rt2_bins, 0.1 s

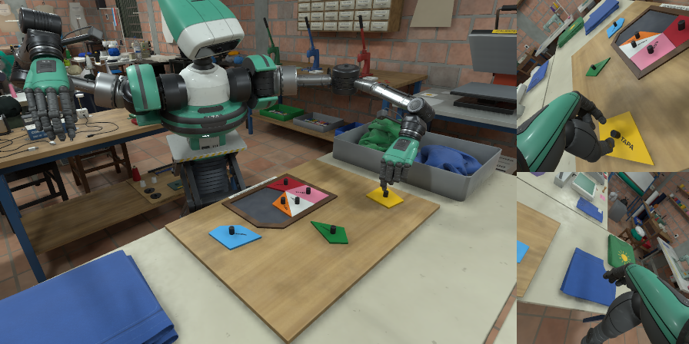R 410 -376 314, 0 0 -100, 100 0 0, 96, tips 15 -12 123, 21 106 124, 4 106 125, -13 107 122, -28 104 102. L 562 389 64, 0 -1 -100, -38 92 -1, 15, tips 15 -26 124, 15 -68 126, 6 -44 74, -10 -40 66, -22 -39 59. Camera 1166 -251 511, -83 33 -44, 38 92 -3

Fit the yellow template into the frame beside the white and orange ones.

0 128 128 128 128 128 128 0 128 128 128 128 128 128 128 128 128 128 128 128 128 128 128 127 128 123 130 127 128 216 128 128 128 128 128 128 128 128 128 128 128 128 128 128 128
